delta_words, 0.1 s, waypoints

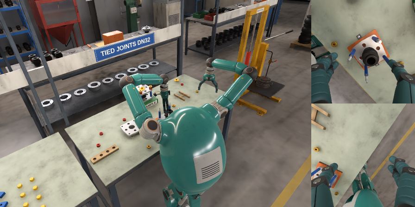R 380 890 1451, 0 100 0, 96 0 -28, 121, tips 0 -70 145, 12 68 146, -12 68 147. L 29 937 1308, 3 100 -1, -7 1 100, 119, tips 0 69 145, 12 -67 147, -12 -68 146. Base. Camera 1111, -3 57 82, 100 5 0

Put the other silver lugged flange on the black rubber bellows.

R right 0 ccw 1 close 1t500499500i500500500m500500500 L left 45 down 4 near 13 ccw 4 tipleft 1 open 1t500500500i500500500m500500501 B500500500
